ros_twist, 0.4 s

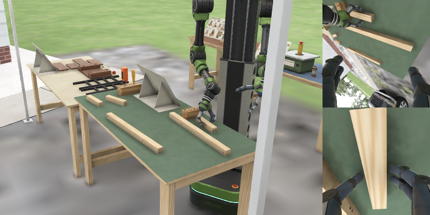R 362 -45 826, 13 17 -98, -81 58 -1, 51, tips 0 -34 145, 12 33 146, -12 33 146. L 529 236 1097, 13 -71 -70, 55 63 -54, 126, tips 0 75 145, 12 -74 147, -12 -74 147. Base. Camera 2385 701 1815, -81 -44 -38, -47 88 0

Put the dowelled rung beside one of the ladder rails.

right_twist: {linear: {x: 0.000, y: 0.000, z: 0.000}, angular: {x: 0.00, y: 0.00, z: 0.00}}
right_gripper: {position: 0.036}
right_thumb: {thumb_x: 0.000, thumb_y: 0.015, thumb_z: 0.000}
right_index: {index_x: 0.000, index_y: -0.015, index_z: 0.000}
right_middle: {middle_x: 0.000, middle_y: -0.015, middle_z: 0.000}
left_twist: {linear: {x: 0.000, y: 0.000, z: 0.000}, angular: {x: 0.00, y: 0.00, z: 0.00}}
left_gripper: {position: 0.126}
left_thumb: {thumb_x: 0.000, thumb_y: 0.000, thumb_z: 0.000}
left_index: {index_x: 0.000, index_y: 0.000, index_z: 0.000}
left_middle: {middle_x: 0.000, middle_y: 0.000, middle_z: 0.000}
cmd_vel: {linear: {x: 0.000, y: 0.000}, angular: {z: 0.000}}
